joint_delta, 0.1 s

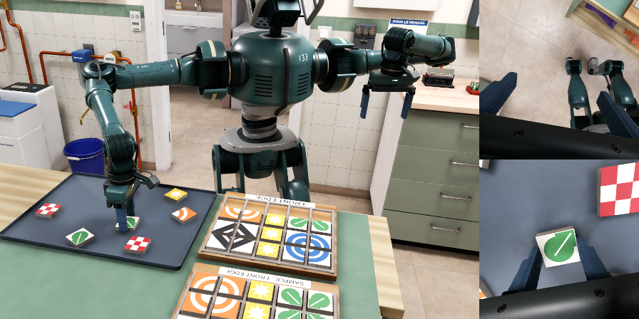R joints 94 88 -110 100 -93 74 -57, 363 -498 22, 0 -1 -100, 94 -35 0, 47. L joints 117 65 -90 128 -66 102 -126, 320 241 244, 0 1 -100, -22 -98 0, 110. Torso joints 404. Base. Camera 1247 -456 640, -85 25 -46, 26 96 3

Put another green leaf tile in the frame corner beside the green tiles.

R502502503502500506500491 B500500500
